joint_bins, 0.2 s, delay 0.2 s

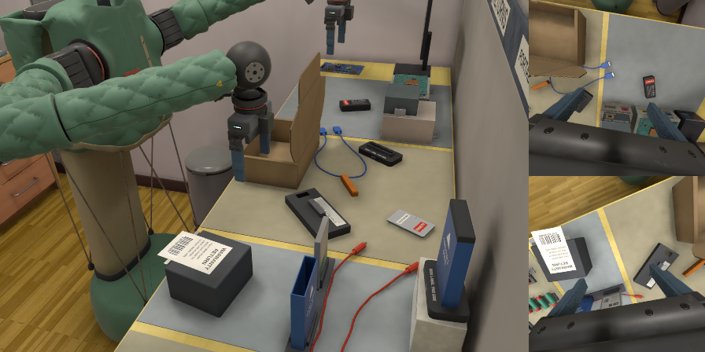R joints 108 63 -95 106 101 -98 45, 731 -391 212, 0 0 -100, 1 100 0, 110. L joints 114 49 -96 107 -72 97 -122, 725 227 280, 0 0 -100, -1 100 0, 110. Torso joints 629. Base. Camera 1111 -1144 711, -36 76 -54, 91 41 -4

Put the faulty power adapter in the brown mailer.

125 113 124 111 126 134 134 230 124 134 125 129 123 123 133 227 127 128 128 128
